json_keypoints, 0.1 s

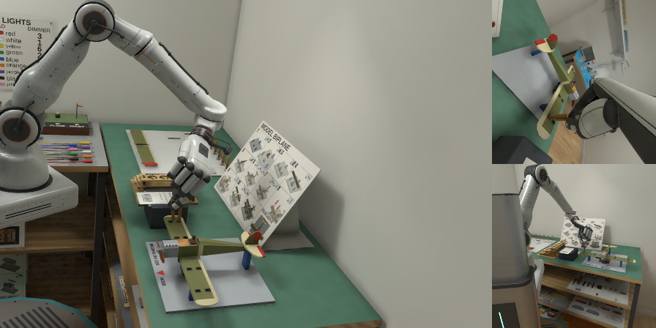R 298 -394 130, -53 18 -83, -48 -87 11, 0, tips 23 57 176, 24 77 178, 9 64 89, -14 61 79, -31 60 72. Base. Camera -599 -1291 793, 74 56 -38, 64 -75 16
{"arm": {"points": [361.2, -416.3, 229.6, 303.0, -385.7, 128.7, 293.4, -403.0, 131.0], "thumb": [22.8, 56.9, 176.4], "index": [23.7, 77.3, 178.3], "middle": [9.1, 63.6, 88.9], "ring": [-14.4, 61.1, 79.4], "little": [-31.2, 59.6, 71.8]}, "base": [0.0, 0.0, 0.000]}

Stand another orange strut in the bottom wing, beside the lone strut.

{"arm": {"points": [361.6, -415.6, 228.3, 302.6, -384.0, 128.2, 292.9, -401.3, 130.5], "thumb": [27.1, 73.1, 170.7], "index": [26.1, 60.6, 172.1], "middle": [9.0, 63.0, 89.5], "ring": [-14.7, 61.1, 79.4], "little": [-30.4, 59.2, 72.4]}}
